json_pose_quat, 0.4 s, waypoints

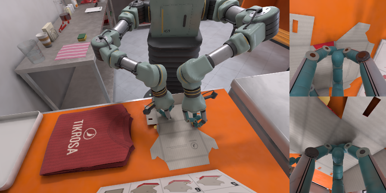R 562 -20 14, 7 27 -96, -96 -23 -13, 6, tips 0 -6 142, 6 4 145, 17 -9 108. L 615 90 34, 32 19 -93, 55 76 35, 7, tips 0 4 141, 9 -5 147, 17 10 108. Base. Camera 943 -43 571, -66 -14 -74, -12 99 -8
{"right": {"position": [0.562, -0.020, 0.014], "rotation": [0.127, -0.783, 0.607, 0.056], "gripper": 0.006, "thumb": [0.000, -0.006, 0.142], "index": [0.006, 0.004, 0.145], "middle": [0.017, -0.009, 0.108]}, "left": {"position": [0.615, 0.090, 0.034], "rotation": [0.122, 0.316, 0.930, 0.146], "gripper": 0.007, "thumb": [0.000, 0.004, 0.141], "index": [0.009, -0.005, 0.147], "middle": [0.017, 0.010, 0.108]}, "base": [0.000, 0.000, 0.000]}

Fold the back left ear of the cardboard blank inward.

{"right": {"position": [0.560, -0.020, 0.009], "rotation": [0.123, -0.782, 0.608, 0.059], "gripper": 0.012, "thumb": [0.000, -0.004, 0.142], "index": [0.014, 0.011, 0.149]}, "left": {"position": [0.619, 0.087, 0.038], "rotation": [0.119, 0.317, 0.929, 0.150], "gripper": 0.005, "index": [0.008, -0.005, 0.147]}}
